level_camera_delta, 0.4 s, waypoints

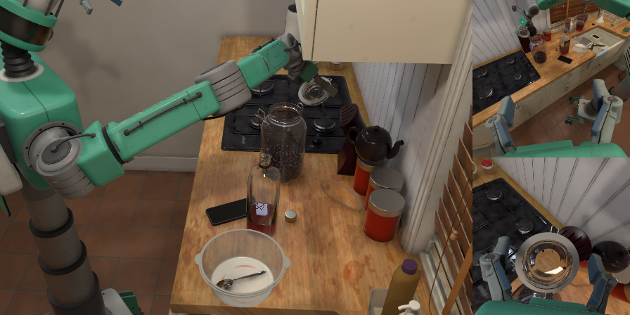R 254 709 1308, 60 70 38, 54 0 -84, 116. L -406 523 1468, 69 56 -46, -48 -12 -87, 116. Base. Camera 996, 0 60 80, 100 1 0

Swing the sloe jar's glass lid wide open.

R397438435502500497500 L500500500500500500500 B500500500
